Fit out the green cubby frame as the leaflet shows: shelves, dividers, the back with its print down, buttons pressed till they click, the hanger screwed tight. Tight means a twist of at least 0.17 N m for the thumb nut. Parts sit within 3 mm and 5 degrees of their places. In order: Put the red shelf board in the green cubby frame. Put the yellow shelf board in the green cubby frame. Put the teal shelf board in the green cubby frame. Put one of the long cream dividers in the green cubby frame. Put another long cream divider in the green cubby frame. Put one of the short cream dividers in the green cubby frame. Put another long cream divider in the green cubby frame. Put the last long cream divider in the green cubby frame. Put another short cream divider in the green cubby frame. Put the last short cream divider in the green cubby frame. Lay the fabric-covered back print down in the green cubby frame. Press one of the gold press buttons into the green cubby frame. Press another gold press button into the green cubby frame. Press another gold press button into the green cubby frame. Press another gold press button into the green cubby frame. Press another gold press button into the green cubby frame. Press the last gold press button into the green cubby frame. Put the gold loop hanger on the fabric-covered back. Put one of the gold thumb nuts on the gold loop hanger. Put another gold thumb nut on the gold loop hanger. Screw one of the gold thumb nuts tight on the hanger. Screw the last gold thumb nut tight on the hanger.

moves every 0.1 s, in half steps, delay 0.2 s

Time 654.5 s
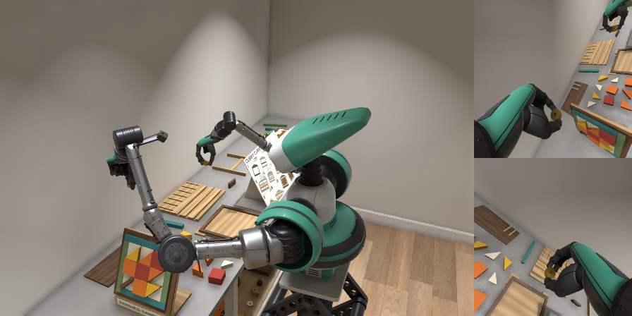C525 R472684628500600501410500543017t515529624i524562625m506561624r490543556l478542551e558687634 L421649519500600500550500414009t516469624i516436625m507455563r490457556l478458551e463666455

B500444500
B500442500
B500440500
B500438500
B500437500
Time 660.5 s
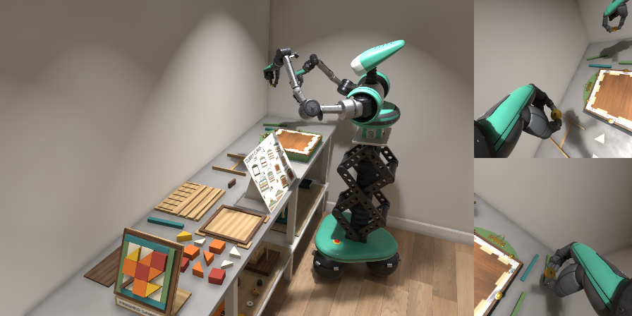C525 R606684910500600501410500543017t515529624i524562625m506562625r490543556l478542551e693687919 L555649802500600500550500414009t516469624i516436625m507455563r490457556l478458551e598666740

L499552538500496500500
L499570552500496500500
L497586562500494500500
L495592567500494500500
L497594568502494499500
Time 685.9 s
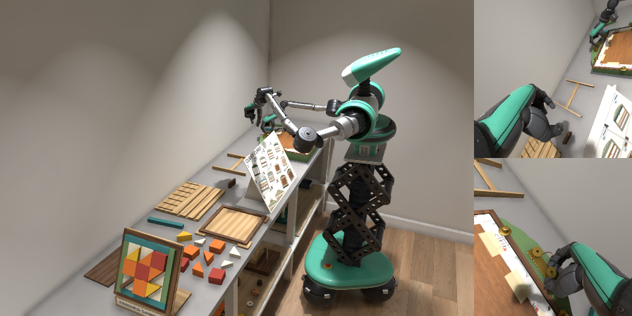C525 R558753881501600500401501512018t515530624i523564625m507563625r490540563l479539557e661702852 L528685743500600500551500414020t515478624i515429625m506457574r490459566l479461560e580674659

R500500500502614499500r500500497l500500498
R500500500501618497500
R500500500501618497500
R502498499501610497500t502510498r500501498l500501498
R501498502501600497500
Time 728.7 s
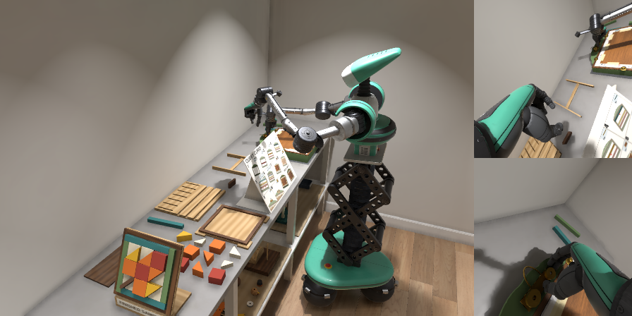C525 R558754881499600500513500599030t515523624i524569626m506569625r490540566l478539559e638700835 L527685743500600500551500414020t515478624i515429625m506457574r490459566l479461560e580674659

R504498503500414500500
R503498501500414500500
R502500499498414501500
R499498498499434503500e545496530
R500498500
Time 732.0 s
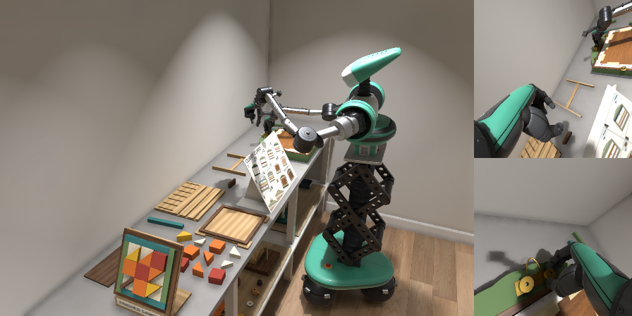C525 R558753882499600500470500595014t510531624i524560626m506559625r490541557l478541552e651705843 L527685743500600500551500414020t515478624i515429625m506457574r490459566l479461560e580674659

R500498500500528500500
R500498500500518500500t513528489i497485494r500502499
hold
hold
R499498503500518500500
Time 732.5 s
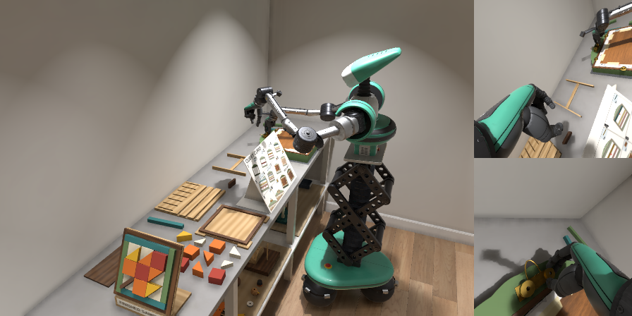C525 R558753881499600500484500599014t511531624i524560626m506559625r490543556l478541551e648705841 L527685743500600500551500414020t515478624i515429625m506457574r490459566l479461560e580674659

R498498501500532500500
R498498501500526500500t514528489
hold
Rt516528489i496485494
hold
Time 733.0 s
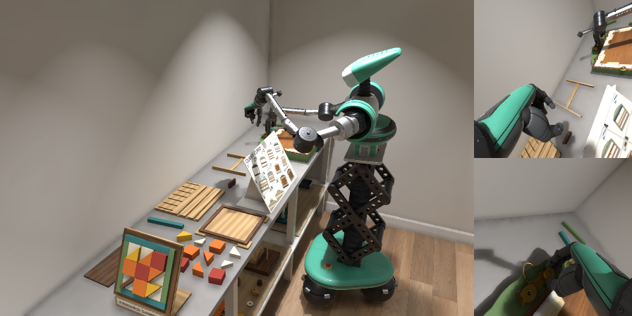C525 R559754882500600500498500600013t511531624i525559625m506558625r490543556l478541551e643703838 L528685743500600500551500414020t515478624i515429625m506457574r490459566l479461560e580674659

hold
R500500500
Rt516529488m500493496
R498500501
Rt516528488i496483493m500494497
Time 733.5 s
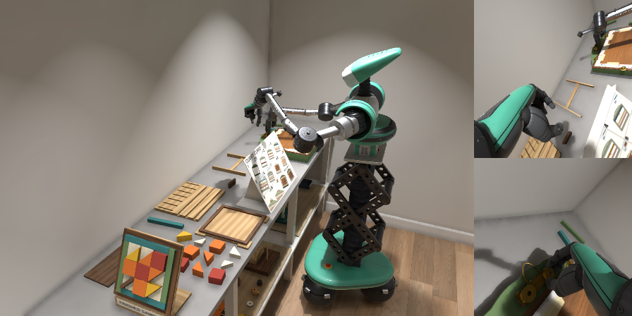C525 R559754882499600500499500600012t512531624i525560626m506556624r490543556l478541551e644703838 L528685743500600500551500414020t515478624i515429625m506457574r490459566l479461560e580674659

Rt514526490i496485494m500495498
Rt507512497i498493498m500498499
Rt499500500i499500500m500501500
Rt500499500i500501500
Rt501499500i500502500m500502500
Rt502499500i500502500m500503500
Rt502497500i500504500m500504500
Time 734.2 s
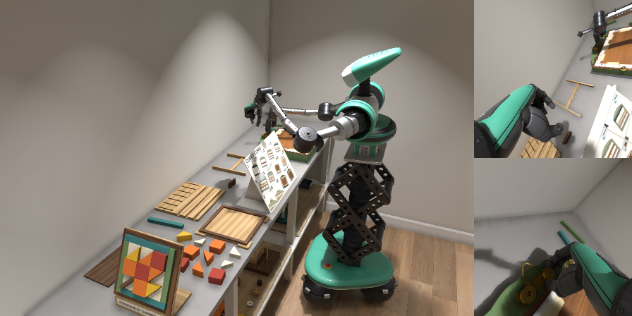C525 R559754882499600500499500600015t510529624i525561626m506557624r490543556l478541551e644703838 L528685743500600500551500414020t515478624i515429625m506457574r490459566l479461560e580674659

Rt504494500i500507500m500510501r500498504l500500503
Rt504495500i499506500r500499503l500499503
Rt503499500r500498506l501498506
Rt501502500i499501500r500499504l500499503
Rm501501500r500500504l500500503
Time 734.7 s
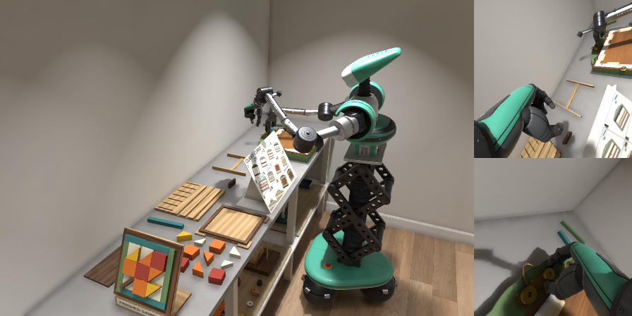C525 R559754882499600500499500600030t514523624i525568626m506567625r490542559l478541553e643703838 L527685743500600500551500414020t515478624i515429625m506457574r490459566l479461560e580674659

Rr500500502l500500502
Rr500500502
Rr500500502
Rr500500502l501500501
R500500500500488500500r500499501
R498498501500450500500r500499501
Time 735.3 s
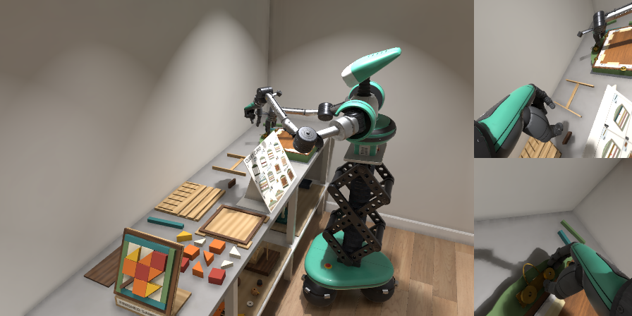C525 R559754882499600500499500600029t515525624i524569626m507569625r490541565l478540558e643703838 L527685743500600500551500414020t515478624i515429625m506457574r490459566l479461560e580674659

R498498501500414500500l500499501
R501498502500396500500
R503498501498406501500
R502498499499442503500
hold
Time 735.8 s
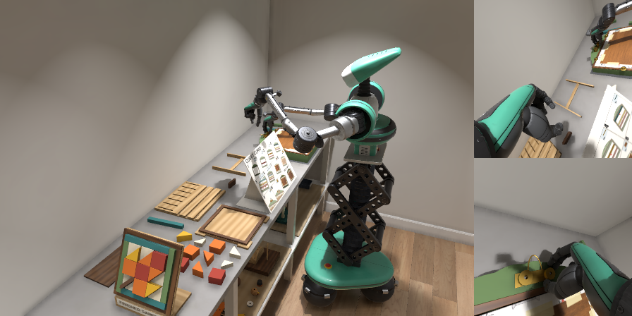C525 R558754882501600500444500583029t515525624i524569626m507569625r490540566l479539560e654706845 L528685743500600500551500414020t515478624i515429625m506457574r490459566l479461560e580674659

hold
hold
R501498502500500500500
hold
hold
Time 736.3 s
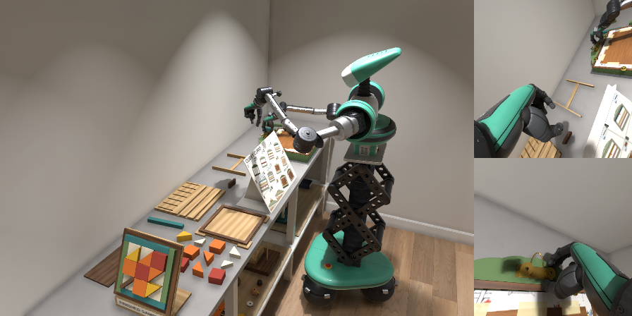C525 R558753881500600500431500573029t515525624i524569626m507569625r490540566l479539560e659707848 L527685743500600500551500414020t515478624i515429625m506457574r490459566l479461560e580674659

R503500501
Rt500504500i500495499m500497500
Rt500505500i500494499m500496500
Rt500505500i500495500m500496500
Rt500499500i500496500m500496500
Rt500499500i500501500m500496500
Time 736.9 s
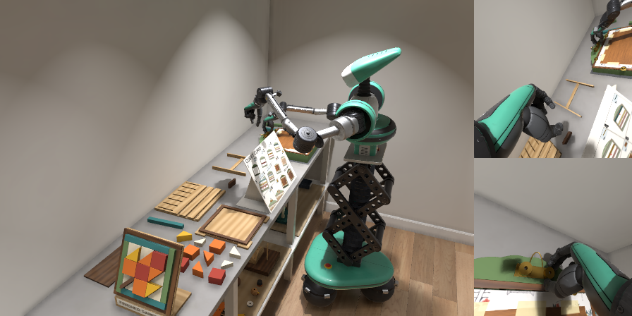C525 R559753882500600500431500573023t515527624i524565625m507567625r490540566l479539560e660707848 L527685743500600500551500414020t515478624i515429625m506457574r490459566l479461560e580674659

Rm500496501
Rm500496500
Rm500498500
Rt501509498i499497499m499497498r500500499l500500499
Rt501515496i499493498m499494497r500500497l501500497
R500500500500504500500
R500498500500520500500t501515496i499493499m500494498r500500497l501501497
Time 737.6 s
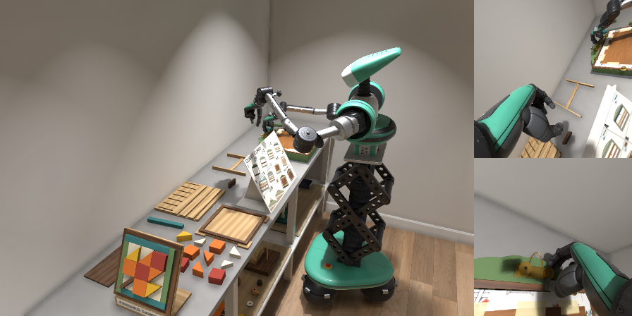C525 R559753882500600500431500573020t515528624i524565625m506561625r490540566l479539560e660707848 L527685743500600500551500414020t515478624i515429625m506457574r490459566l479461560e580674659

R498498501502534499500t502517495i499492498m500494497r500500497l501501497e481496491
R498498501502542499500t503520493i498490497m500493497r500500497
R499498503499542498500t504523492i498489496m500491496r500500497l500500498
R501498502499542498500t505526490i498488496m500490495r500500497l500500498
R499498503500538500500t506528490i498487496m499489495l500500498
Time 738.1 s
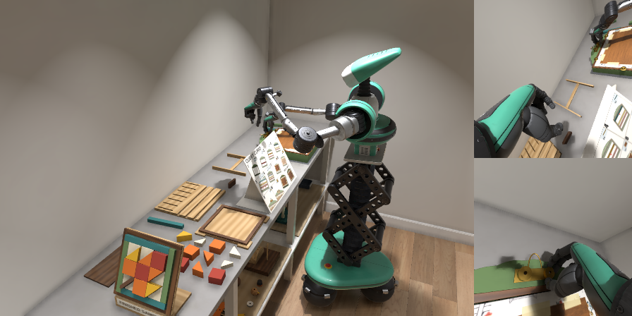C525 R559753882500600500447500585016t513530624i524563625m506559624r490540561l479540555e657706847 L528685743500600500551500414020t515478624i515429625m506457574r490459566l479461560e580674659

R498498501502524499500t507528489i498488496r500501498l500501498
Rt509527489
R501498502
Rt511527489r499501499l500501499
hold
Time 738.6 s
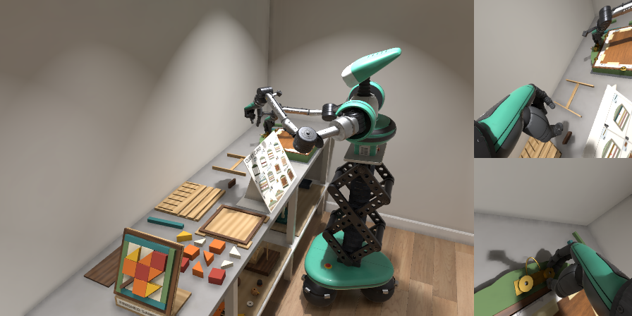C525 R559754882501600500469500595013t510531624i524561625m506558624r491541558l479540552e651706843 L527685743500600500551500414020t515478624i515429625m506457574r490459566l479461560e580674659

R499498503500512500500
R499498503500528500500i498488495r500502499
R499498503500528500500
hold
Rt512527489m500492496
hold
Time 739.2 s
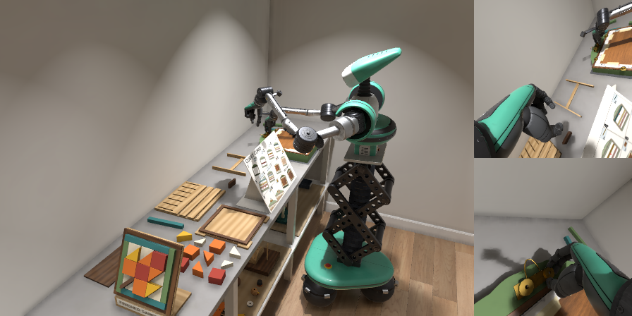C525 R559754882501600500482500598012t511531623i524561624m505557624r490543556l478541551e648705841 L528685743500600500551500414020t515478624i515429625m506457574r490459566l479461560e580674659

hold
R495496503500518500500
R495496503500532500500t513527489i497487495m500494497
R496496502501526502500
hold
hold
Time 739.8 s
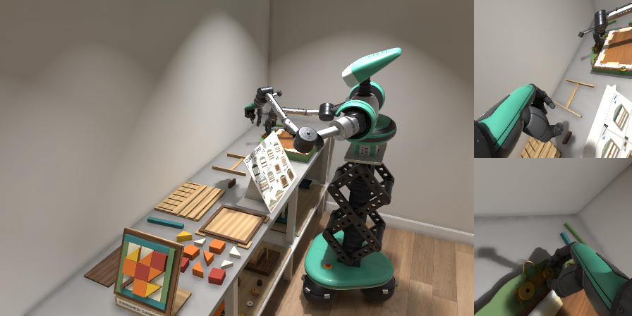C525 R559754882501600499494501600011t510532623i524561624m506555623r490543556l478541551e644704838 L528685743500600500551500414020t515478624i515429625m506457574r490459566l479461560e580674659

Rt515527489m500495498
hold
R495496503500510500500
R495496503500526500500t516527489i497486495
R495496503500530500500
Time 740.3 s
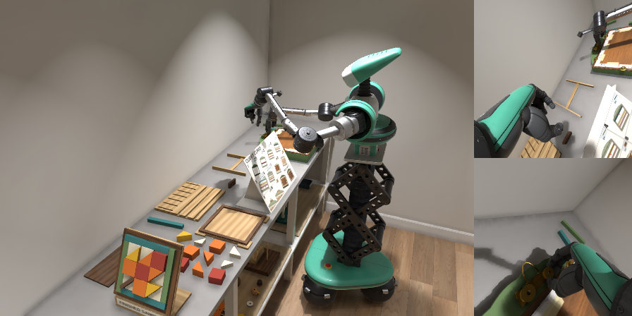C525 R559754882500600500498500600011t510532623i524561624m506555623r490543556l478541551e643704838 L528685743500600500551500414020t515478624i515429625m506457574r490459566l479461560e580674659

Rt517527488
hold
Rt518527488i496485494
hold
R500500500500500500500
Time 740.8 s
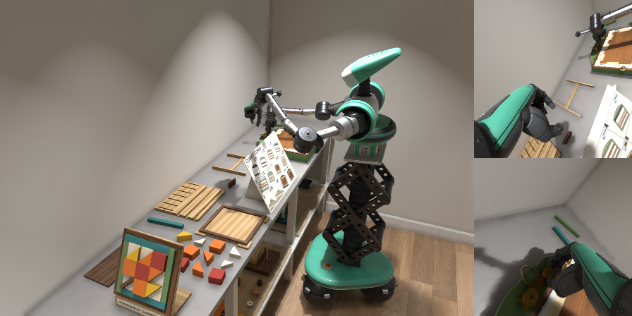C525 R559754882500600500513500599010t511533623i524562625m506555623r490543556l478541551e638700835 L528685743500600500551500414020t515478624i515429625m506457574r490459566l479461560e580674659

hold
hold
Rt514525489m500496497
Rt511522490
Rt510521491i499484494
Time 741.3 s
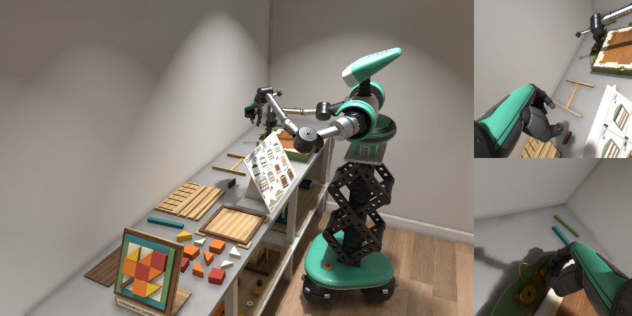C525 R560754881501600500513500599007t517535623i522563625m506551621r490543556l478541551e639701835 L528685743500600500551500414020t515478624i515429625m506457574r490459566l479461560e580674659

Rt505511497i500492498m500500501
Rt501500500i500501500m500502501
Rt500499500m500503501
Ri499502500m500503501
Rt502499500i500502500m500503501
Rt502498500i500503500m500504501
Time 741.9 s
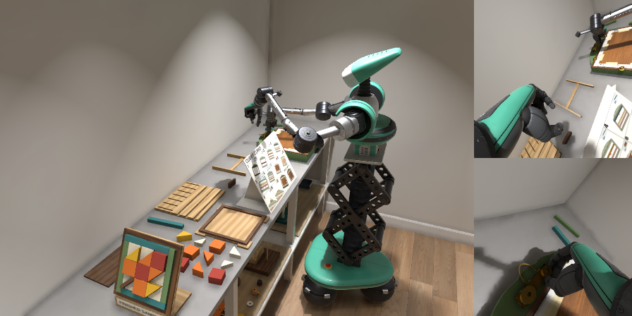C525 R559754882501600500513500599010t515532623i522564625m506550620r490543556l478541551e639701835 L528685743500600500551500414020t515478624i515429625m506457574r490459566l479461560e580674659

Rt502494500i501506500m500514502r500500503l501498502
Rt501493500i501505500m500516503r500499504l500498505
Rt499495501i502502501m501511503r500496505l500499504
Rt498498501i501499501r500498505l500499506
Ri501498500r500501504
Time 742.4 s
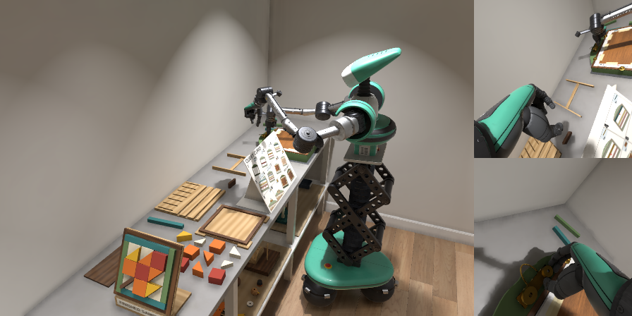C525 R559754882500600500513500599026t517526624i522570625m506564623r490543559l479540553e638700835 L527685743500600500551500414020t515478624i515429625m506457574r490459566l479461560e580674659

Rt499501500r500501503
Rr500500502
hold
Rr500499501
R500496500
R499488503
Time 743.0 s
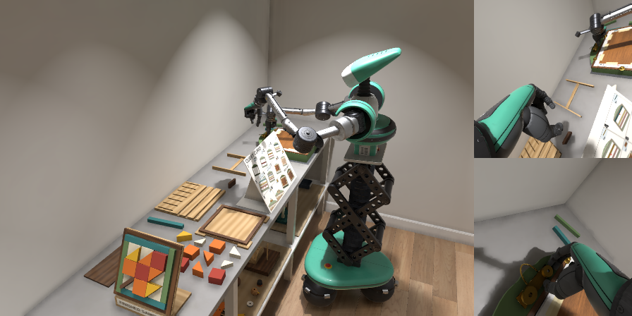C525 R559754881500600500513500599029t515525624i524569625m507568625r490541565l478539559e638701835 L527685743500600500551500414020t515478624i515429625m506457574r490459566l479461560e580674659

R499476503500502500500
R498466501
R499464498500498500500t500499500i500501500m500502500
R498474496500490500500
R498488496500482500500i500501500
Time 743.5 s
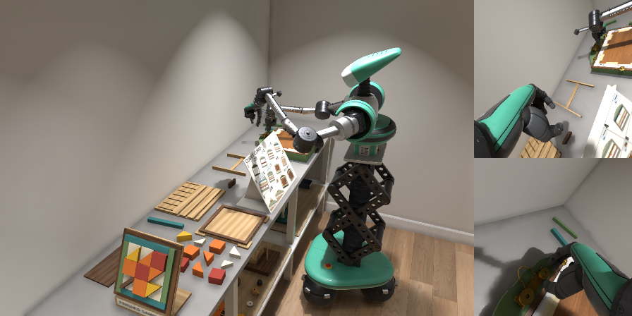C525 R558749882500600500514500599029t515525624i524569625m507568625r490540566l478539559e638699835 L527685743500600500551500414020t515478624i515429625m506457574r490459566l479461560e580674659

R498494496500476500500
R498496496500474500500
R498498492500470500500
R498500490500464500500
R496498491498460501500
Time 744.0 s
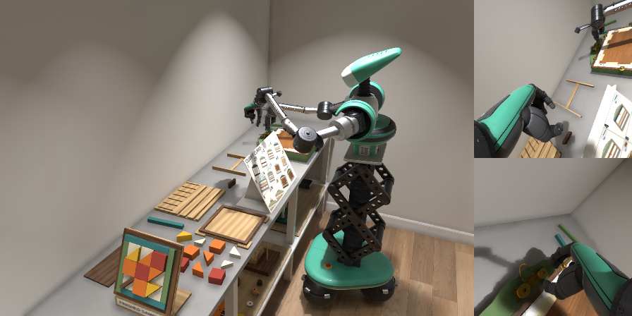C525 R558746881501600500496500600031t515524624i524570625m507570625r490540566l478539559e642701838 L527685743500600500551500414020t515478624i515429625m506457574r490459566l479461560e580674659

R496498491498460501500
R496498491501460502500
R496502491501460502500
R496500491498460501500
R496500491498462501500
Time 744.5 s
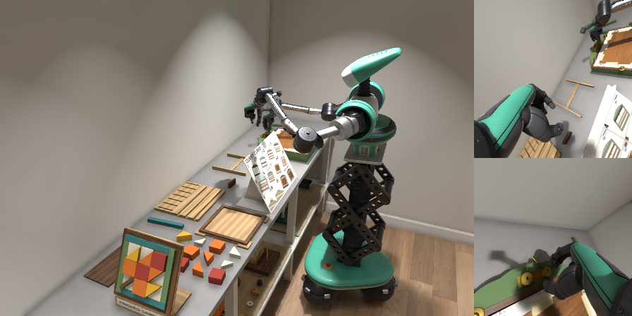C525 R557746878500600500462500593031t515524624i524570625m507570625r490540566l478539559e650705843 L527685743500600500551500414020t515478624i515429625m506457574r490459566l479461560e580674659

R496498491500462500500e525496519
R498500490500460500500
R496498491498460501500
R496500491499460503500
R497498493501462502500
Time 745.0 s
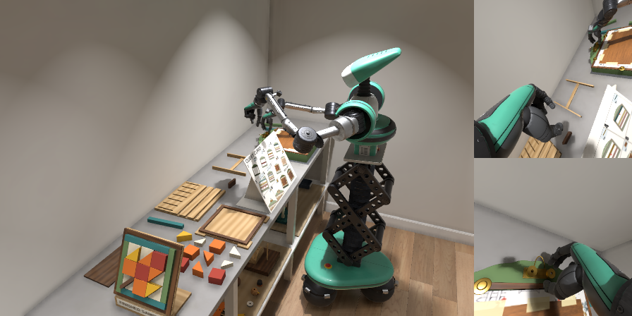C525 R556746876501600500433500574031t515524624i524570625m507570625r490540566l478539559e656705847 L527685743500600500551500414020t515478624i515429625m506457574r490459566l479461560e580674659

R496500491500460500500
R496498491498460501500
R496498491498460501500
R496498491498462501500
R496498491500462500500
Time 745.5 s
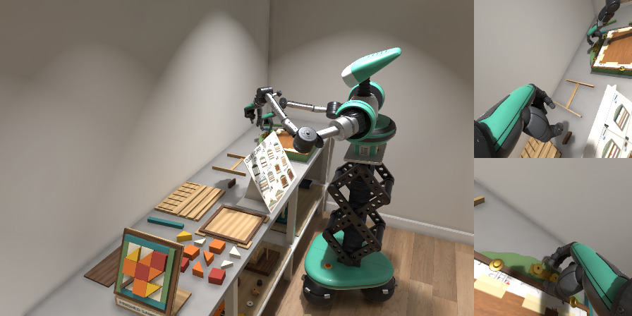C525 R554746874500600500411500546031t515524624i524570625m507570625r490540566l478539559e659705849 L527685743500600500551500414020t515478624i515429625m506457574r490459566l479461560e580674659

R496500491501460502500
R496500491501460502500
R496500491498460501500
R496498491498460501500
R496498491500460500500
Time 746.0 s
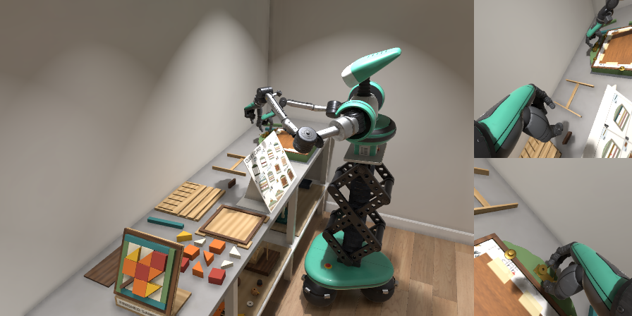C525 R553746872500600501401500514031t515524624i524570625m507570625r490540566l478539559e659703850 L527685743500600500551500414020t515478624i515429625m506457574r490459566l479461560e580674659

R496500491500462500500
R497504493500464500500
R497508495500468500500
R498510496500480500500
R498510496
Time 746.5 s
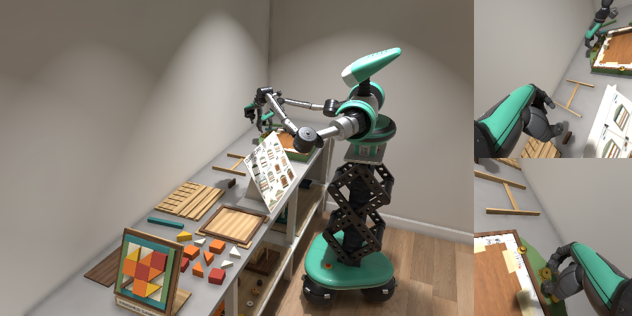C525 R552747869500600500402500480031t515524624i524570625m507570625r490540566l478539559e654701849 L527685743500600500551500414020t515478624i515429625m506457574r490459566l479461560e580674659

R501508497
R502504499500500500500
hold
hold
hold
R496504502
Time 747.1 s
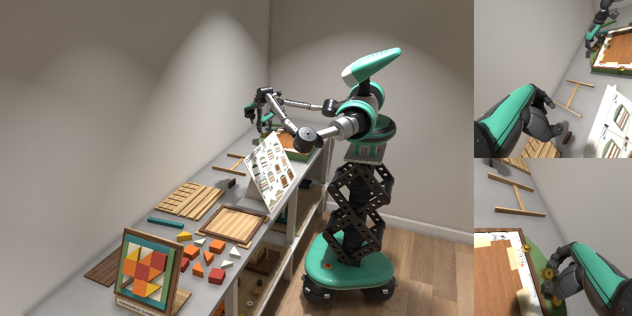C525 R552748869500600500403500474031t515524624i524570625m507570625r490540566l478539559e652700848 L528685743500600500551500414020t515478624i515429625m506457574r490459566l479461560e580674659

R494510505
R493516503
R495522503501500502500
R496520502
R499514503
hold
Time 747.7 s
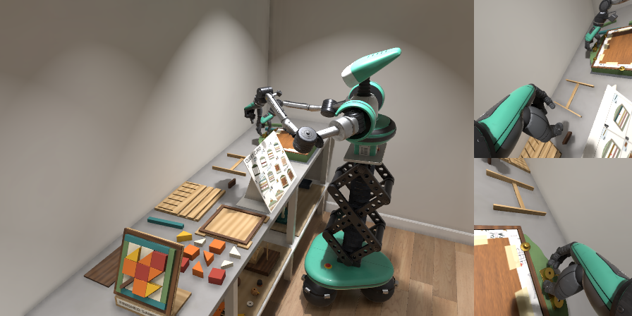C525 R551752869500600500403500474031t515524624i524570625m507570625r490540566l478539559e650700846 L527685743500600500551500414020t515478624i515429625m506457574r490459566l479461560e580674659

hold
R499500498
Rt500505500i500495500m500496500
hold
Rt500505500i500495500m500496500
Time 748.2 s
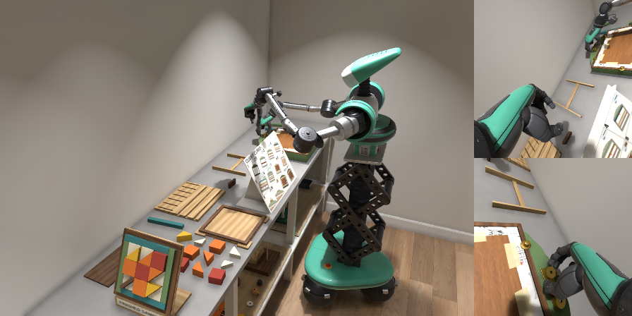C525 R550754870500600500403500474031t515524624i524570625m507570625r490540566l478539559e650701846 L527685743500600500551500414020t515478624i515429625m506457574r490459566l479461560e580674659

Rt500504500i500495500m500496500
Rt500499500i500495500m500496500
Ri500499500m500496501
Ri500501500m500496501
Rm500495500
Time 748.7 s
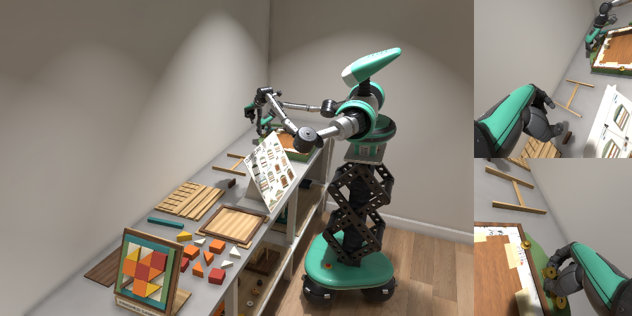C525 R550754870500600500403500474021t515527625i524563626m507563625r490540566l478539559e650701846 L527685743500600500551500414020t515478624i515429625m506457574r490459566l479461560e580674659

Rt501505499i499497499m500499499
Rt501509498i499494499m499497498r500501498l501501498
R503500501499520498500t500506499i500496499m499498498r500500497
R502500499499556498500t500506499i500496499m500497498r500500497l501500497
R502500499500586500500t501507499i499496499r500500497l500500498
R502500499500600500500t502508498i499495498m500497499r500500497l500500498
R500500500500604500500t503509498i499494498m500496499r500500497l500501498
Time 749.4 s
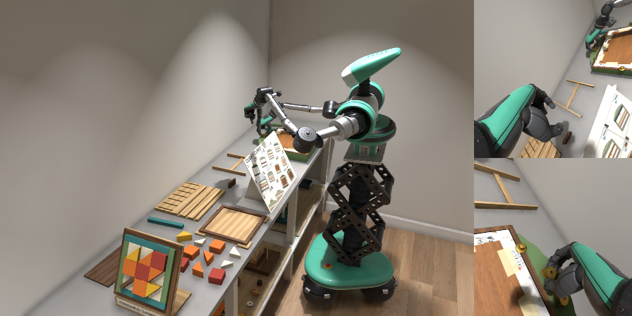C525 R550754870501600500400501498017t514529624i524562625m506561625r490540563l479539556e653703847 L527685743500600500551500414020t515478624i515429625m506457574r490459566l479461560e580674659

R499500498502608499500t503510497i499493498r500500497l501501498
R497500499502614499500l500501498
R498500501502618499500r500501498l500501498
R498498501501618497500
R497498499501598497500
